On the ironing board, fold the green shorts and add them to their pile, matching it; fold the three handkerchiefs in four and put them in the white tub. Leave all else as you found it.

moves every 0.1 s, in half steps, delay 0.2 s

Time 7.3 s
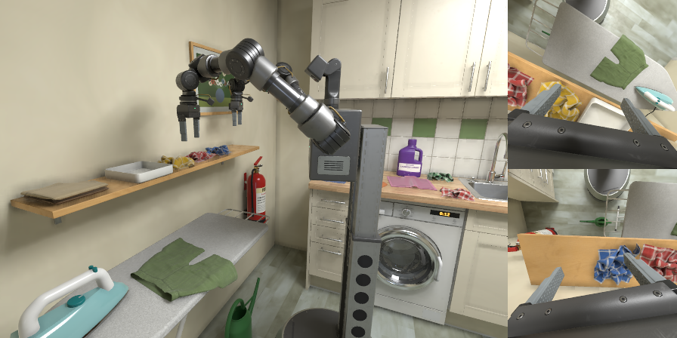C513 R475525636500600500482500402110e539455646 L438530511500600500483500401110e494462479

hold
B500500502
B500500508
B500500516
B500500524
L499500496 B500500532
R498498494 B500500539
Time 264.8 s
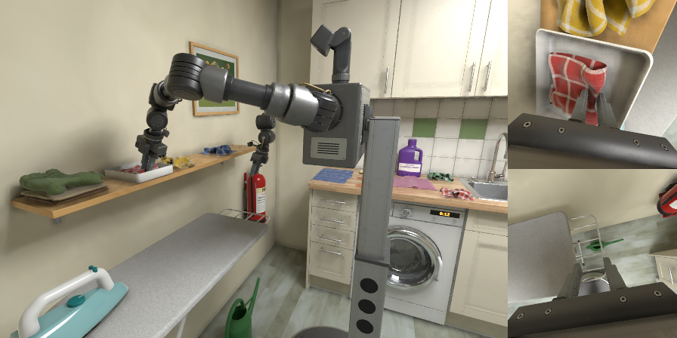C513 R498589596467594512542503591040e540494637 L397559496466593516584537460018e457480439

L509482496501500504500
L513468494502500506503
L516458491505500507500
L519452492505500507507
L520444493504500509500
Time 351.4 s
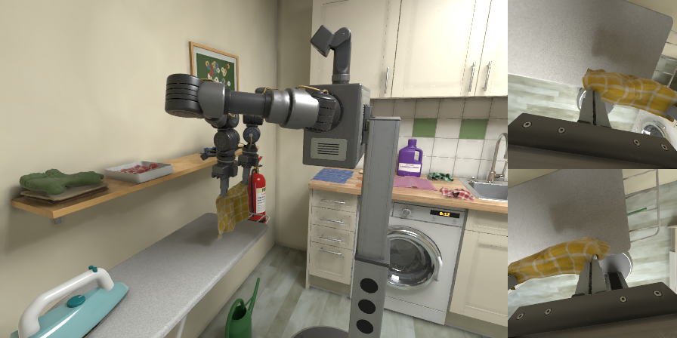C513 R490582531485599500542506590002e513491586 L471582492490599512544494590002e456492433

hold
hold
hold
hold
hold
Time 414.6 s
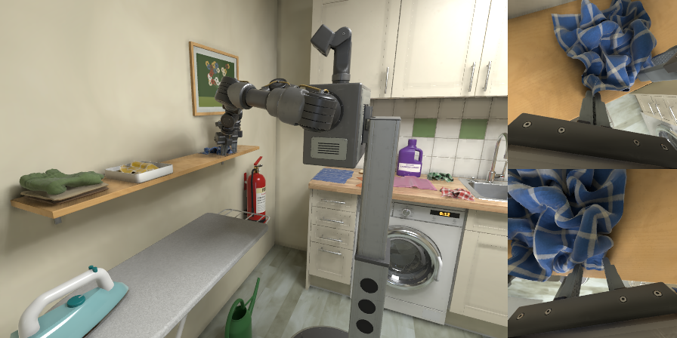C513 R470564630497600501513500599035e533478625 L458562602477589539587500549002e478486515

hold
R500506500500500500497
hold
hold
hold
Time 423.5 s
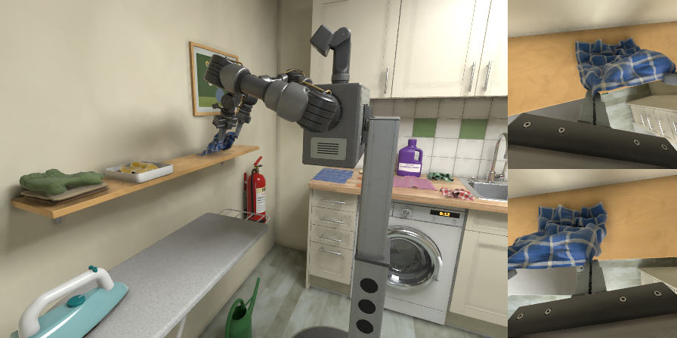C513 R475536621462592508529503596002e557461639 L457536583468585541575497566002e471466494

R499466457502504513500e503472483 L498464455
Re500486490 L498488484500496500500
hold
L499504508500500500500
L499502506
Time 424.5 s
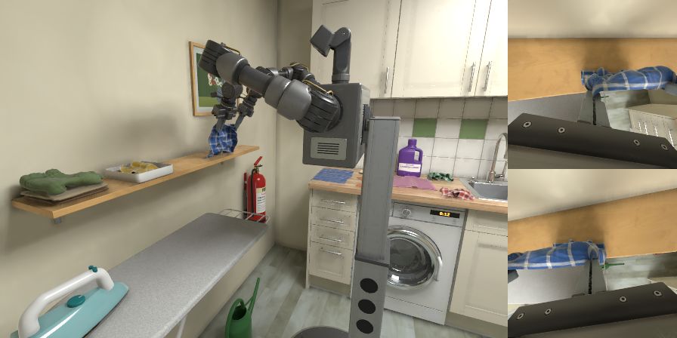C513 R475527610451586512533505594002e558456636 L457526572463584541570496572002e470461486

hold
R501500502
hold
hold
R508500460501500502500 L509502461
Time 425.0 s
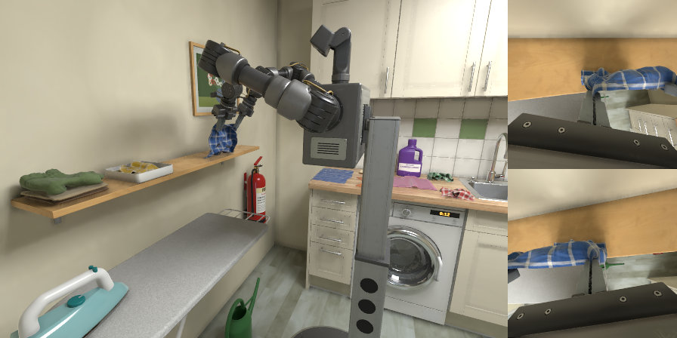C513 R475526610451586512532505594002e558456636 L457527573463584540570496572002e470461486

R515504424502500503500 L517504427503498500500
R517506407502500503500 L518506411e488476428
R515508404501500504500 L516510408502498499500e496472432
R512514413501498504500 L512512416e491486435
R506520425501498504500 L507518427500498500500
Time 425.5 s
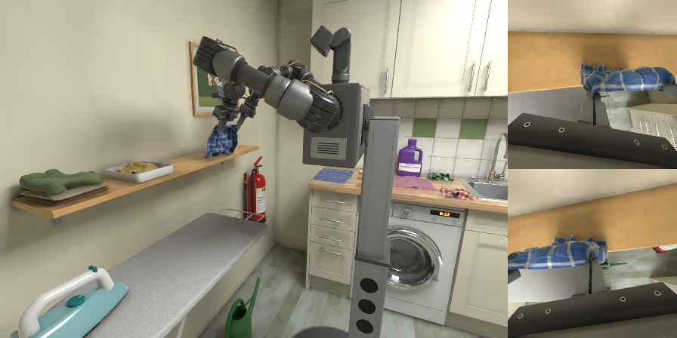C513 R478527595449585513532505594002e552452628 L460528559463583542569495572002e467457472

R495522437501500504500 L496522439
R486524442500500503500 L487524443500498500500
R478528442 L480528443500496497500
R474534440 L474534442
R472542444e453522450 L472542444500498500500
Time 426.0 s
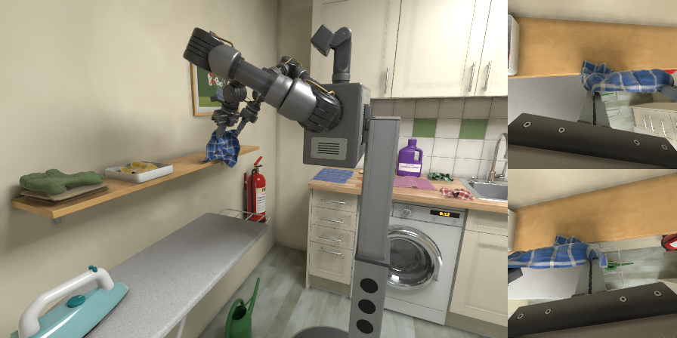C513 R478533576446583513532506595002e540453614 L460533540462583542568495573002e463461456

R473552448e451528449 L474552445498496501500
R474560450e450538450 L474560450
R474566452e451546451 L473566455499496498500
R474570457499500498500e456550455 L473570455
R474572457 L475572454499498498500
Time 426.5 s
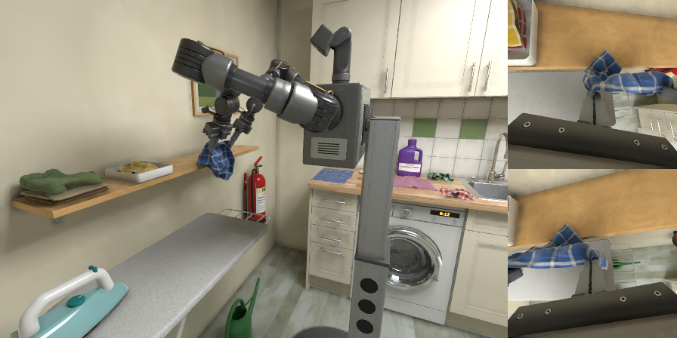C513 R470546561446583513531505595002e526462600 L453547525461583540566494575002e458473443

R477570457 L477572457500498500500
R479568463 L479568463501496502500
R478570472502500506500 L476570470503498505500
R472572478505500514500 L472572478507500510500
R467568484504500517500 L468570486511500512500
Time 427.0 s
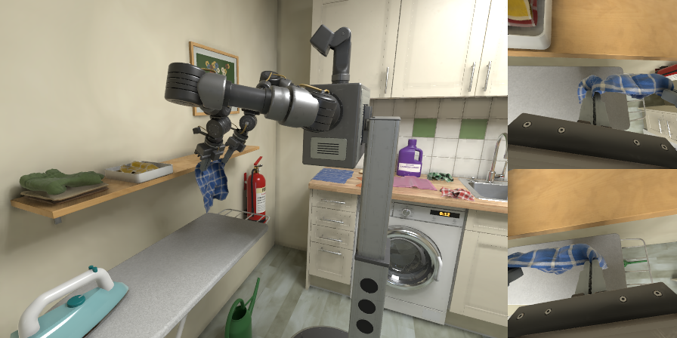C513 R464566550447584513532505595002e517477589 L446566514460583539564494577002e456491431

R465562488504500517500 L466564490512500514500
R466552497506500515500e486570490 L465550495511500512500
R468540503505500514500e491572504 L465538503510500510500
R465532510504500512500e498562511 L464532508508500511500
R463526514504500512500e496546505 L463526514508500511500
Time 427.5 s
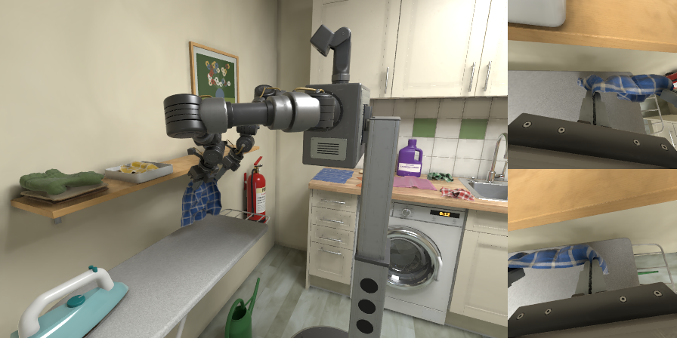C513 R455582547436575517531505595002e512495584 L437583511452575546565495576002e459509420

R462520515506500513500e500542507 L462520515510500510500
R462514512505500511500e501540512 L460512513510500510500
R477508509503500508500 L474504508
hold
R501498502
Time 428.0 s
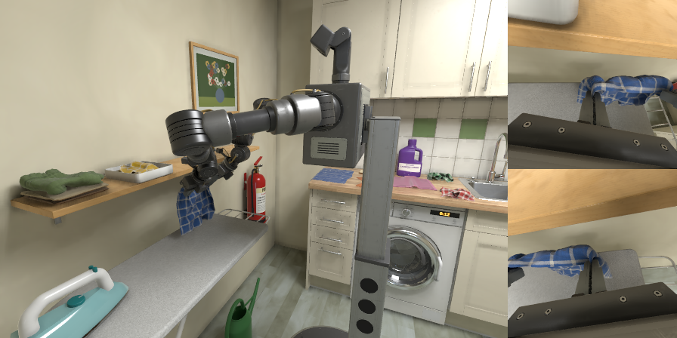C513 R445588550429567520531504595002e512506585 L427589514446567550565495576002e460517418

hold
hold
hold
R498502501
R501502504
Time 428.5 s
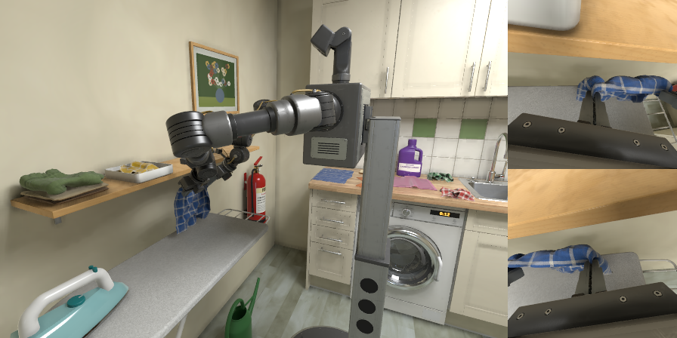C513 R445588550428567520530504595002e512506585 L427588514446567551565495576002e460517418

hold
hold
hold
hold
hold
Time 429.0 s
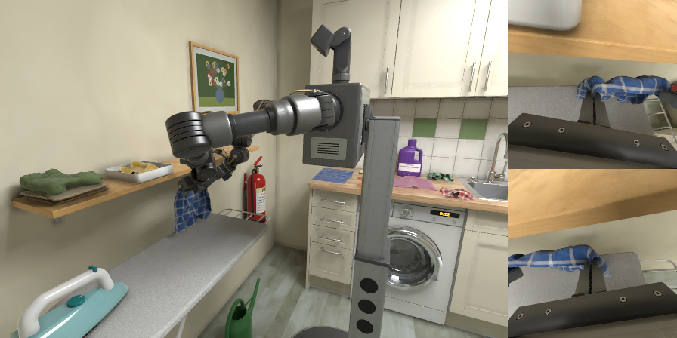C513 R445589550428567520530505595002e512506586 L427588514446567551565495576002e460517418

hold
hold
hold
R500500500
hold
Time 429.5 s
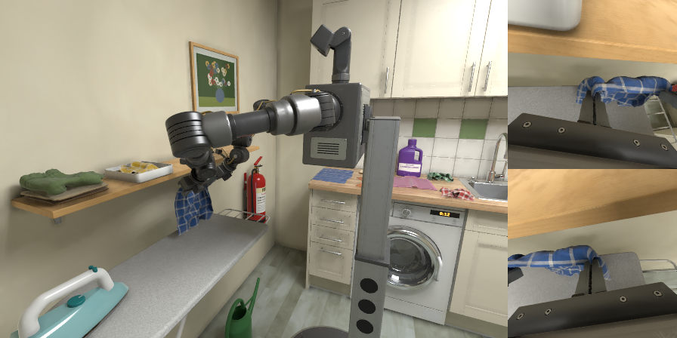C513 R445589550428567520530504595002e512506586 L427588514446567551565495576002e460517418

hold
hold
hold
hold
hold
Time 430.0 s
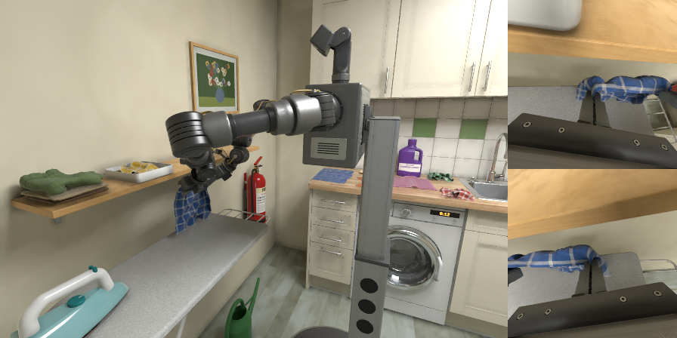C513 R444589550428567520530504595002e512506586 L427588514446567551565495576002e460517418

hold
hold
hold
hold
hold
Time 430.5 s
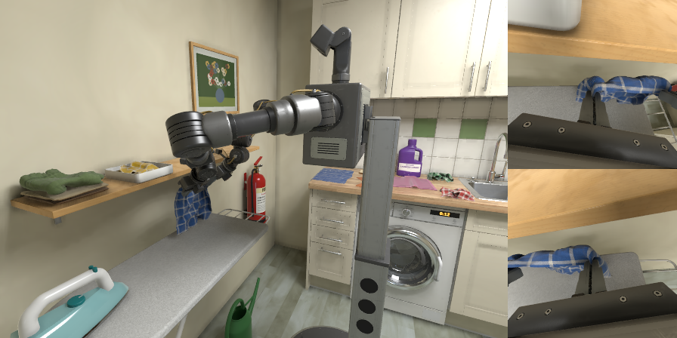C513 R445589550428567520530504595002e512506586 L427588514446567551565495576002e460517418

hold
hold
hold
hold
hold
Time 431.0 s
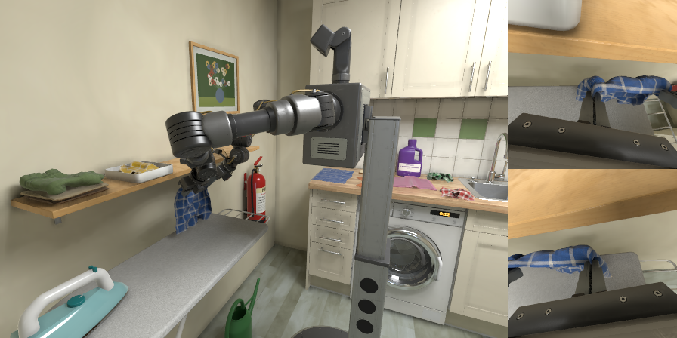C513 R445589550428567520530504595002e512506586 L427588514446567551565495576002e460517418

hold
hold
hold
hold
hold
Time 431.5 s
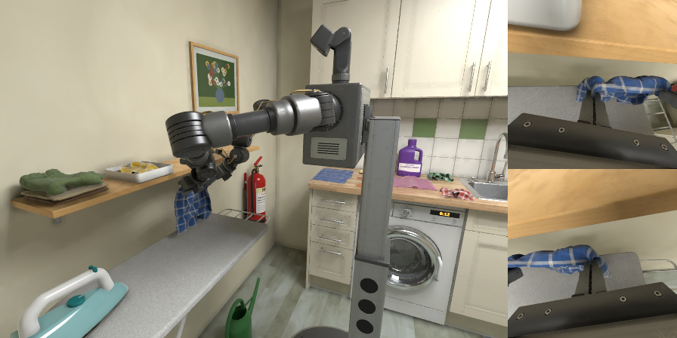C513 R445589550428567520530504595002e512506586 L427588514446567551565495576002e460517418

hold
R501528502498500497500 L500528500499500498500
R498556501498500494500e503546505 L500556500497500495500
R498564501498500494500e507558510 L500564503497500495500
R501556502497500492500e507546507 L501556502495498493500
R510546497496500491500 L509546496493498493500
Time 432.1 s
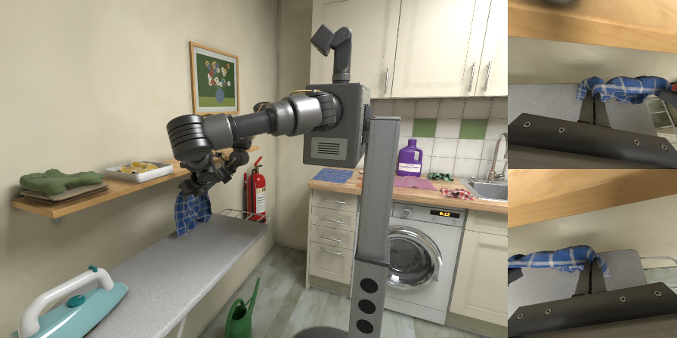C513 R444596550430569519530504595002e513514586 L427596514447569550565495576002e460521421

R523538491494500487500 L522538489490500490500
R533532484494500485500 L533532484491500487500
R538532481494500485500 L539532480491500487500
R539534480494500485500 L539534480489500488500
R541536481494500485500 L539536480488500486500
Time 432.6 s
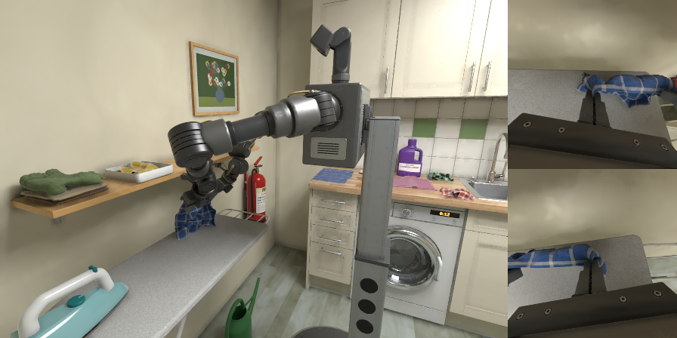C513 R449607548438577516531505595002e514520586 L432607512454577545564494576002e460524423

R541536481494500485500 L539536480490500485500e496500512
R542534480494500485500 L542536480491500487500
R544534479494500485500 L545534480489500488500
R544534479494500485500 L545534478488500486500
R544534479494500485500 L544534479490500485500
